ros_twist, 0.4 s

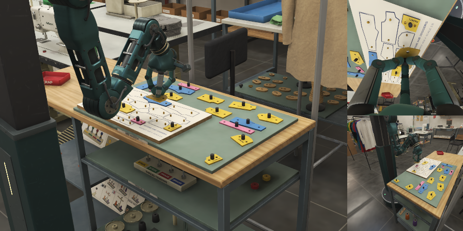R 387 67 143, -7 19 -98, -98 17 10, 7, tips 0 -12 152, 10 6 152, -10 6 152. Base. Camera -480 -1097 725, 56 71 -42, 77 -64 -5

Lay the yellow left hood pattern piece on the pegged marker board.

twist: {linear: {x: 0.000, y: 0.000, z: -0.107}, angular: {x: 0.00, y: 0.00, z: 0.00}}
gripper: {position: 0.000}
thumb: {thumb_x: 0.000, thumb_y: 0.000, thumb_z: 0.000}
index: {index_x: 0.000, index_y: 0.000, index_z: 0.000}
middle: {middle_x: 0.000, middle_y: 0.000, middle_z: 0.000}
cmd_vel: {linear: {x: 0.000, y: 0.000}, angular: {z: 0.000}}
